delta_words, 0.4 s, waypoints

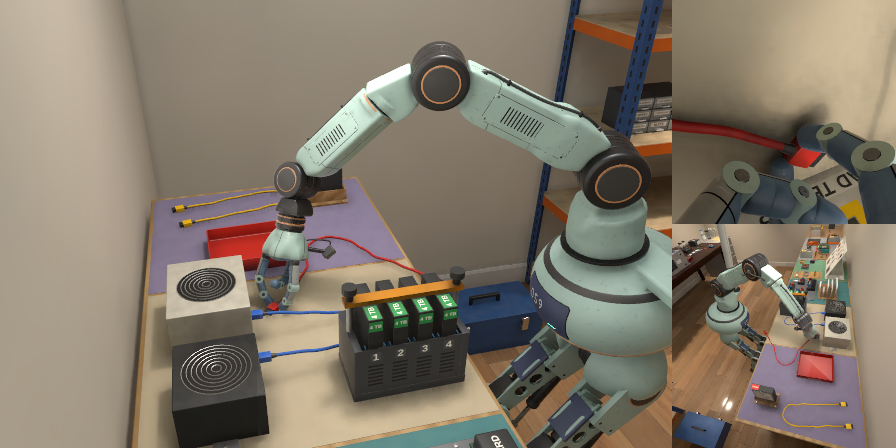R -133 744 995, -18 91 -38, -38 -42 -82, 27, tips 0 28 102, 17 10 149, -15 6 148. Base. Camera 757, -1 49 87, 100 2 0

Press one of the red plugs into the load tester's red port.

R down 3 away 1 tipaway 0 open 1i498498498m496503498 B500500500
